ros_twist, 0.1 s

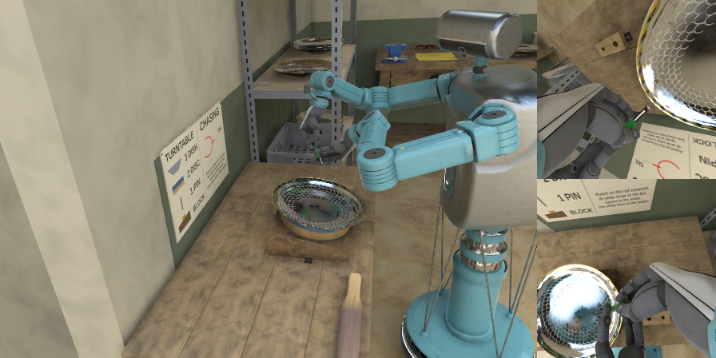R 576 -1 254, -32 69 -65, 66 -33 -67, 2, tips 14 37 124, 24 51 125, 6 56 125. L 559 18 229, 97 16 -19, 3 69 72, 22, tips 15 -28 125, 24 -65 126, 7 -65 125. Base. Camera 376 1347 811, 24 -86 -44, -97 -23 -6

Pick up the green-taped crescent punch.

right_twist: {linear: {x: 0.000, y: 0.000, z: 0.000}, angular: {x: 0.00, y: 0.00, z: 0.00}}
right_gripper: {position: 0.000}
right_thumb: {thumb_x: 0.000, thumb_y: 0.000, thumb_z: 0.000}
right_index: {index_x: 0.000, index_y: 0.000, index_z: 0.000}
right_middle: {middle_x: 0.000, middle_y: 0.000, middle_z: 0.000}
left_twist: {linear: {x: -0.006, y: -0.002, z: 0.002}, angular: {x: -0.03, y: 0.00, z: 0.13}}
left_gripper: {position: 0.011}
left_thumb: {thumb_x: 0.000, thumb_y: 0.000, thumb_z: 0.000}
left_index: {index_x: 0.001, index_y: 0.010, index_z: 0.001}
left_middle: {middle_x: 0.000, middle_y: 0.000, middle_z: 0.000}
cmd_vel: {linear: {x: 0.000, y: 0.000}, angular: {z: 0.00}}
